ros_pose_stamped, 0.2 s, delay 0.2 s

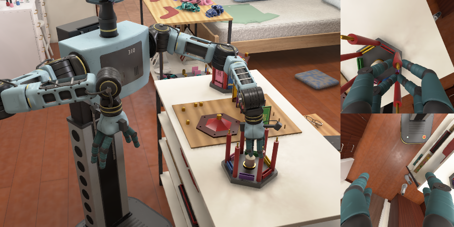R 386 -277 314, 0 0 -100, 0 100 0, 112, tips 19 -66 131, 19 66 131, -19 66 131, -19 -66 131. L 589 187 149, 14 7 -99, 42 -91 0, 11, tips 18 14 130, 19 -13 130, -19 -5 131, -19 5 130. Base. Camera 1118 -829 979, -58 63 -51, 74 68 -1
right_pose: {position: {x: 0.3857, y: -0.2770, z: 0.3137}, orientation: {x: 0.000, y: -1.000, z: -0.001, w: 0.001}}
right_gripper: {position: 0.1117}
right_thumb: {thumb_x: 0.0186, thumb_y: -0.0658, thumb_z: 0.1312}
right_index: {index_x: 0.0186, index_y: 0.0657, index_z: 0.1312}
right_middle: {middle_x: -0.0186, middle_y: 0.0657, middle_z: 0.1312}
right_ring: {ring_x: -0.0186, ring_y: -0.0657, ring_z: 0.1312}
left_pose: {position: {x: 0.5890, y: 0.1867, z: 0.1487}, orientation: {x: -0.974, y: -0.212, z: -0.077, w: 0.018}}
left_gripper: {position: 0.0106}
left_thumb: {thumb_x: 0.0180, thumb_y: 0.0136, thumb_z: 0.1297}
left_index: {index_x: 0.0186, index_y: -0.0132, index_z: 0.1301}
left_middle: {middle_x: -0.0186, middle_y: -0.0047, middle_z: 0.1307}
left_ring: {ring_x: -0.0186, ring_y: 0.0055, ring_z: 0.1304}
base: {forward: 0.0000, left: 0.0000, turn_left: 0.000}

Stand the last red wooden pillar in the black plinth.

right_pose: {position: {x: 0.3857, y: -0.2767, z: 0.3137}, orientation: {x: 0.000, y: -1.000, z: 0.000, w: 0.000}}
left_pose: {position: {x: 0.5891, y: 0.1874, z: 0.1469}, orientation: {x: -0.974, y: -0.213, z: -0.077, w: 0.017}}
left_gripper: {position: 0.0175}
left_thumb: {thumb_x: 0.0179, thumb_y: 0.0183, thumb_z: 0.1301}
left_index: {index_x: 0.0186, index_y: -0.0179, index_z: 0.1302}
left_middle: {middle_x: -0.0186, middle_y: -0.0092, middle_z: 0.1310}
left_ring: {ring_x: -0.0186, ring_y: 0.0104, ring_z: 0.1307}
